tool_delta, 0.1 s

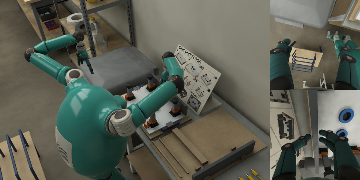R 102 1181 1415, -4 100 -1, -87 -4 -48, 22, tips 0 -20 145, 12 19 147, -12 19 147. L -434 1083 1579, 0 100 0, 63 0 -77, 126, tips 0 75 145, 12 -74 147, -12 -74 147. Base. Camera 2158, -6 64 77, 100 9 0

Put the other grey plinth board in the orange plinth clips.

R500500496500500500501t500500500 L500500500 B500500500
